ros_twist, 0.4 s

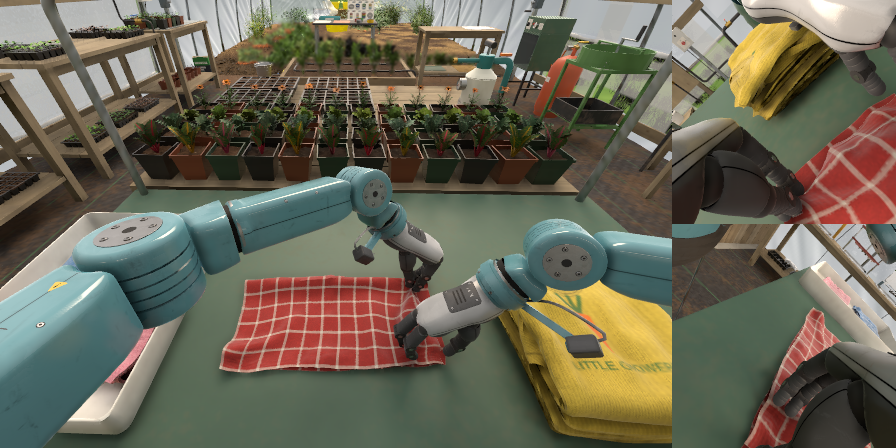R 415 -144 28, -1 2 -100, 0 100 2, 40, tips 15 19 124, 21 74 125, 4 74 125. L 544 -142 24, 0 0 -100, 0 100 0, 0, tips 13 -45 125, 22 -56 127, 3 -45 124. Base. Head 0 40. Camera 205 0 452, 77 0 -64, 0 -100 0

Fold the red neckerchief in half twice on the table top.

right_twist: {linear: {x: 0.000, y: -0.008, z: -0.011}, angular: {x: 0.02, y: 0.00, z: 0.00}}
right_gripper: {position: 0.040}
right_thumb: {thumb_x: 0.000, thumb_y: 0.000, thumb_z: 0.000}
right_index: {index_x: 0.000, index_y: 0.000, index_z: 0.000}
right_middle: {middle_x: 0.000, middle_y: 0.000, middle_z: 0.000}
left_twist: {linear: {x: 0.000, y: 0.000, z: 0.000}, angular: {x: 0.00, y: 0.00, z: 0.00}}
left_gripper: {position: 0.000}
left_thumb: {thumb_x: 0.000, thumb_y: 0.000, thumb_z: 0.000}
left_index: {index_x: 0.000, index_y: 0.000, index_z: 0.000}
left_middle: {middle_x: 0.000, middle_y: 0.000, middle_z: 0.000}
cmd_vel: {linear: {x: 0.000, y: 0.000}, angular: {z: 0.000}}
head: {pan: 0.00, tilt: 0.00}
